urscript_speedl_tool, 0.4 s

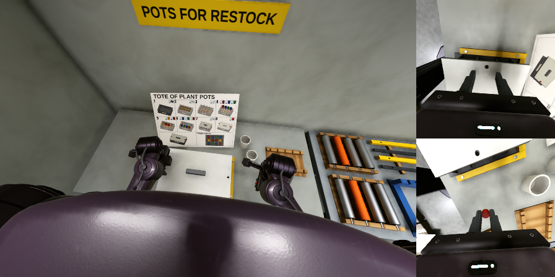R 211 625 148, 0 100 0, 35 0 94, 17. L -193 641 222, 0 100 0, 13 0 99, 45. Base. Camera 753, 0 86 50, 100 0 0

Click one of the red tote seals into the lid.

speedl(in_tool([0.223, -0.008, 0.001, 0.00, -0.01, -0.40]), a=5) # right
rq_move(255) # right
speedl(in_tool([0.001, 0.000, 0.000, 0.00, 0.00, 0.00]), a=5) # left
rq_move(150) # left
set_base([0.000, 0.000, 0.000])
